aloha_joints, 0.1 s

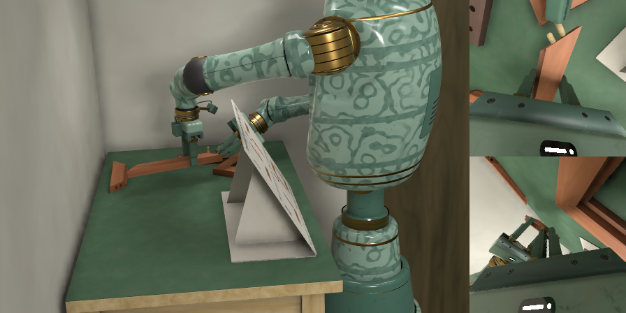R joints 12 36 -42 109 51 -31 -67, 435 -70 76, 57 70 -43, -61 1 -79, 6. L joints 81 4 -104 65 109 -85 131, 499 6 74, 1 0 -100, -70 72 -1, 44. Torso joints 428. Base. Camera -333 1796 765, 34 -88 -33, -94 -35 -5
[1.417, 0.073, -1.808, 1.126, 1.902, -1.479, 2.294, 0.40, 0.205, 0.623, -0.734, 1.911, 0.889, -0.535, -1.162, 0.06, 0.428, 0.000, 0.000, 0.000]

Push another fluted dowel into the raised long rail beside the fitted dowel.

[1.418, 0.073, -1.809, 1.128, 1.901, -1.480, 2.297, 0.31, 0.205, 0.613, -0.735, 1.908, 0.881, -0.540, -1.159, 0.00, 0.428, 0.000, 0.000, 0.000]
